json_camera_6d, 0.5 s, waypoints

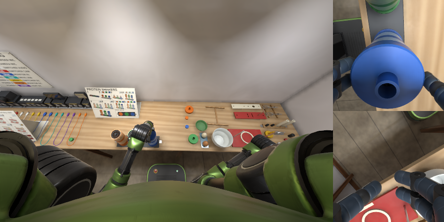R 519 301 702, 0 50 87, -88 -42 24, 16, tips 0 -17 145, 12 16 147, -12 16 147. L -117 167 797, 0 50 86, 19 -85 49, 80, tips 0 48 145, 12 -49 147, -12 -49 147. Base. Camera 968, 0 -51 -86
{"right": {"position": [0.519, 0.301, 0.702], "rotation": [-0.478, 0.759, -0.442, -0.878, -0.415, 0.237], "gripper": 0.016, "thumb": [0.000, -0.017, 0.145], "index": [0.012, 0.016, 0.147], "middle": [-0.012, 0.016, 0.147]}, "left": {"position": [-0.117, 0.167, 0.797], "rotation": [-0.981, -0.167, 0.099, 0.195, -0.847, 0.495], "gripper": 0.080, "thumb": [0.000, 0.048, 0.145], "index": [0.012, -0.049, 0.147], "middle": [-0.012, -0.049, 0.147]}, "base": [0.000, 0.000, 0.000]}

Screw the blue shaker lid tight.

{"right": {"position": [0.519, 0.301, 0.702], "rotation": [-0.476, 0.757, -0.448, -0.879, -0.413, 0.236], "gripper": 0.016, "thumb": [0.000, -0.018, 0.146], "index": [0.012, 0.016, 0.147], "middle": [-0.012, 0.016, 0.147]}, "left": {"position": [-0.118, 0.167, 0.796], "rotation": [-0.908, 0.363, -0.209, -0.419, -0.786, 0.456], "gripper": 0.093, "thumb": [0.000, 0.056, 0.145], "index": [0.012, -0.054, 0.147], "middle": [-0.012, -0.054, 0.147]}, "base": [0.000, 0.000, 0.000]}
